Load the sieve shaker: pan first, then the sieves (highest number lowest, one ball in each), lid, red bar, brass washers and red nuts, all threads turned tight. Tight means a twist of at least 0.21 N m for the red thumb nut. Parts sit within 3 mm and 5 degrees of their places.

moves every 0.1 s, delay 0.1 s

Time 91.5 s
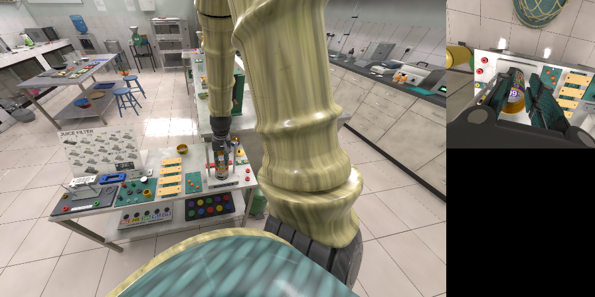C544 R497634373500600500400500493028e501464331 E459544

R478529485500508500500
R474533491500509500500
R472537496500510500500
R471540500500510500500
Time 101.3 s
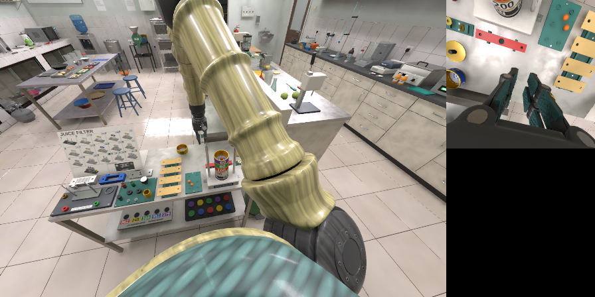C544 R464650432501600499402500483022e480496358 E459544

R461531525501500501536e477541515
R460532523
R460531521501500501524
R459531520
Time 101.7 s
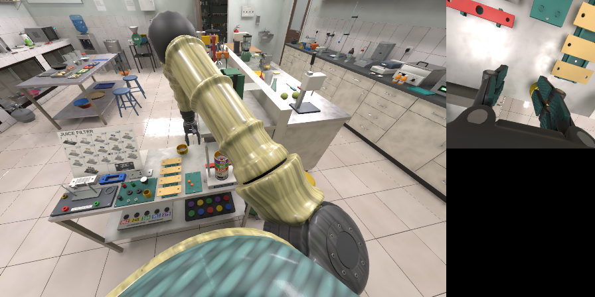C544 R447663442500600499402500482062e470514364 E459544

R460531518501500500525
R462530516
R465527514
R472522511
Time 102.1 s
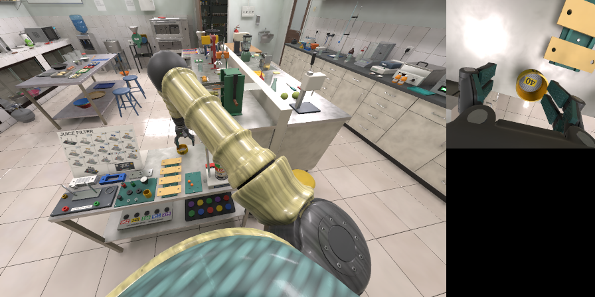C544 R431676450501600499402501482095e461534368 E459544

R480516508
R490507504
R497501501
hold
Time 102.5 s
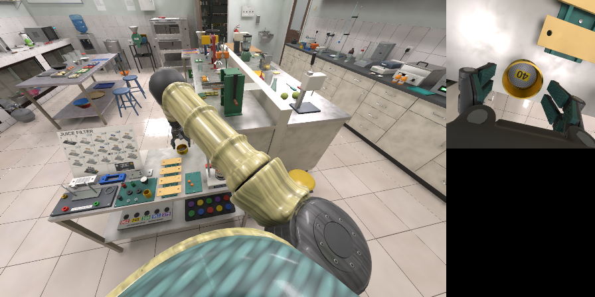C545 R424682453501600500402501482095e458545369 E459544

hold
hold
hold
hold
R499506499
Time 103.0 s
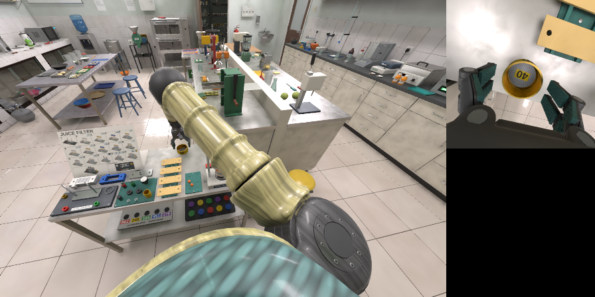C544 R424682453500600500402500482095e458545369 E459544

R498514499
R498518499
R499516500
R500510500
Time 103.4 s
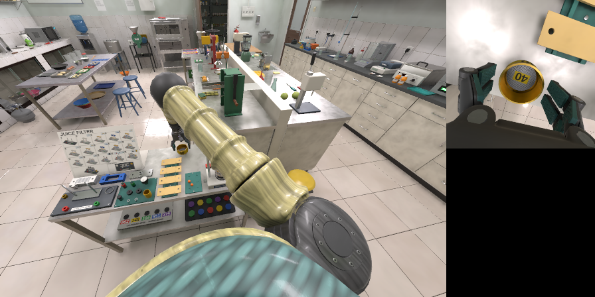C544 R423687453500600500402500482095e457549370 E459544

R500506499
hold
R500500500
R500499500500500500460
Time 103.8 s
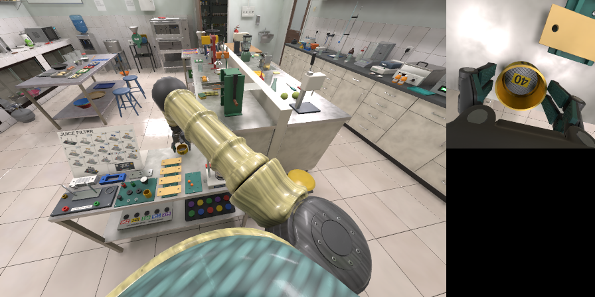C544 R423690453500600500402500482095e457551371 E459544

R500499500500500500460
R500500500500500500460
R500500500500500500460
R500499499500500500490
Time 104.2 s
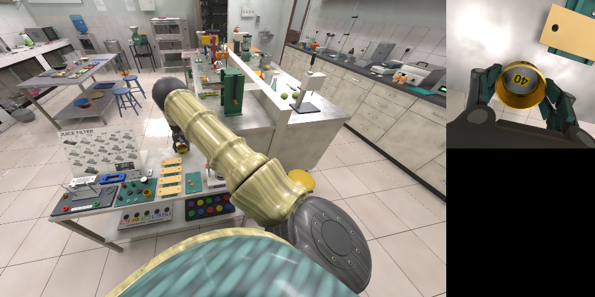C544 R423690453500600500402500482079e457551371 E459544

R500495499500500500490
R500489500500500500490
R500481500
R501475498
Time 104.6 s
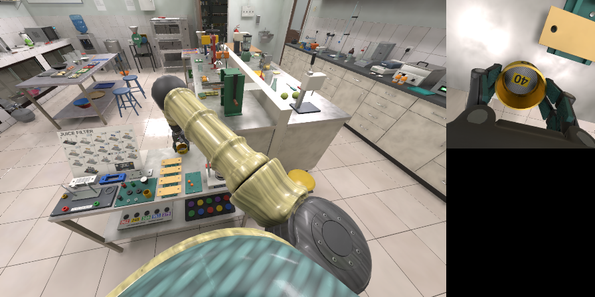C545 R423688453500600500402500482079e457549370 E459544

R508469494
R517466488
R524462482
R529461478e510450485
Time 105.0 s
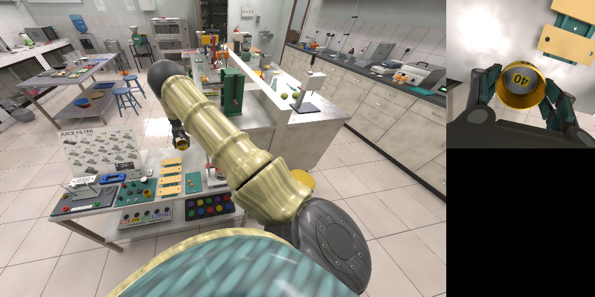C545 R427676450500600500402500482079e459537368 E459544

R532461476
R534463475
R535464474
R536466474
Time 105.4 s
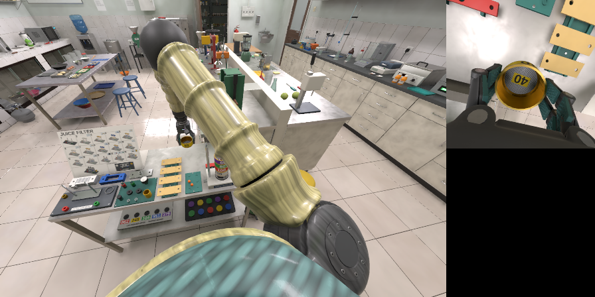C544 R440660441500600501402500482079e465515362 E459544

R537467473
R538468472
R539470472
R540471472
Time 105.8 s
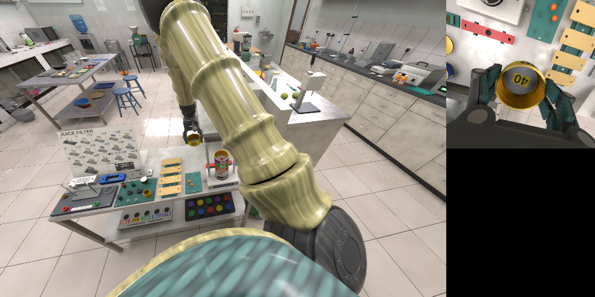C544 R456646429500600501402500482079e475496354 E459544

R540473471e524466480
R540475470e525468480
R541479470e526471481
R542483471499500500500e526474483
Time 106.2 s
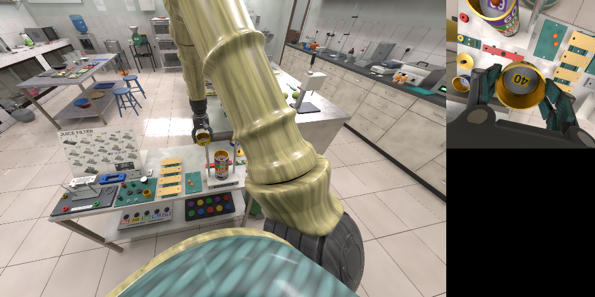C544 R473634417500600501402500482079e486480346 E459544

R540489471
R536493474
R529499478
R523502483
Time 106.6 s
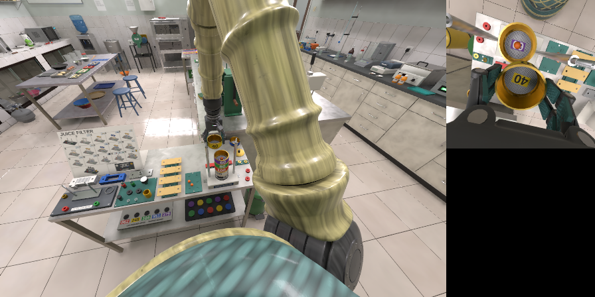C544 R489629405499600500402499482079e497471340 E459544

R513502491
hold
hold
hold
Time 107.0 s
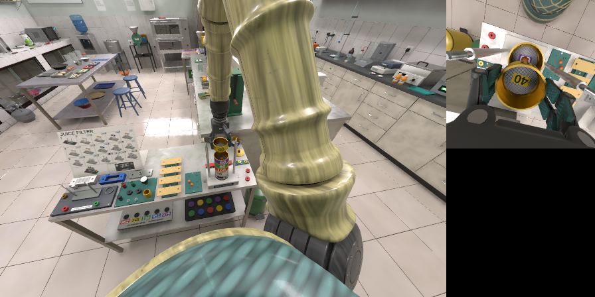C544 R496630400500600500402500482079e501469339 E459544

hold
hold
hold
hold
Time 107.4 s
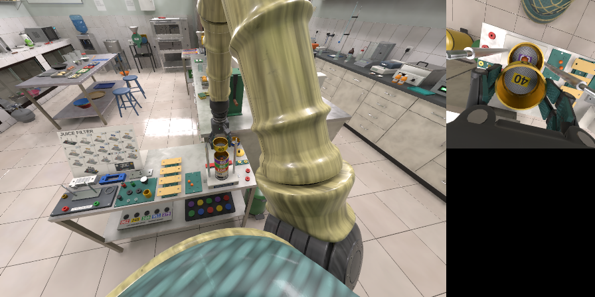C544 R496630400500600500402500482079e501469339 E459544

hold
R501501492
R503504484
R503506481
R503507482
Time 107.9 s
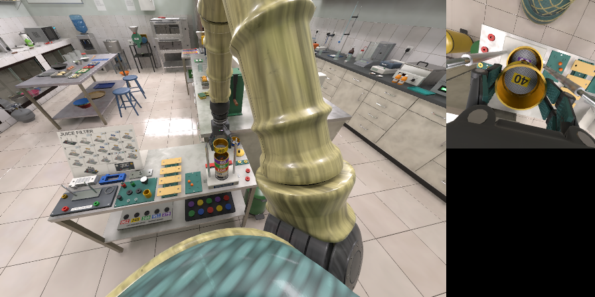C545 R496631397500600500402500482079e502468338 E459544

R502506487
R501506493
R500505497
R500504499
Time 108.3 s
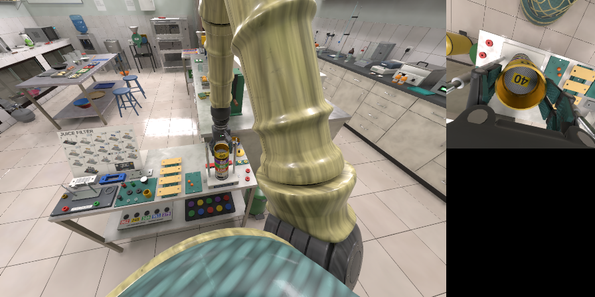C544 R497634392500600500402500482079e502468339 E459544

R500502500
R500502500
R500502499
R500502499
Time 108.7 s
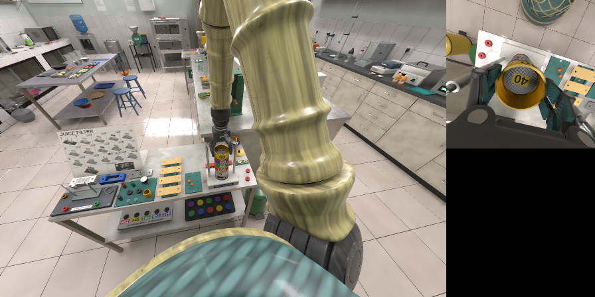C544 R497635392500600500402500482079e502469340 E459544

R500503499
R500504499
hold
R499500500
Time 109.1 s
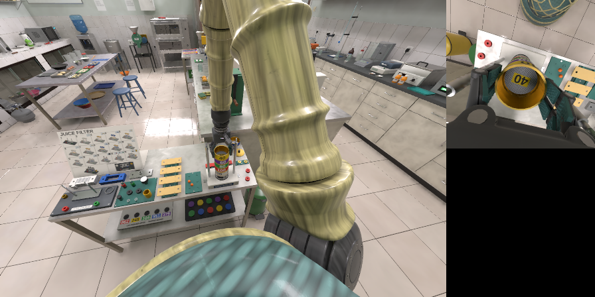C544 R497637391500600500402500483079e502470341 E459544

hold
hold
hold
R500500500500500500510
R500500500500500500508
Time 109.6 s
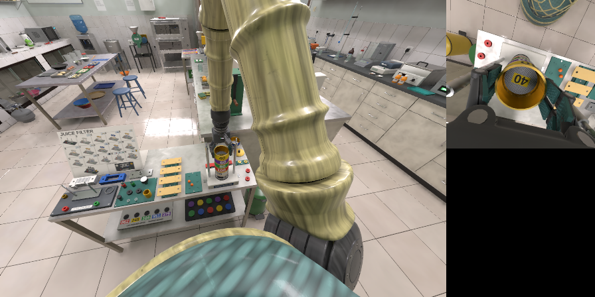C544 R497637391500600500402500483079e502470341 E459544

hold
hold
R500497499
R500491499
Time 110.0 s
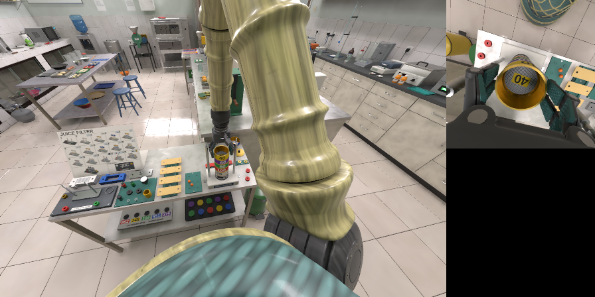C544 R497637391500600500402500483087e502470341 E459544

R500484499
R500478500
R498478506500500500480
R496482515500499500500
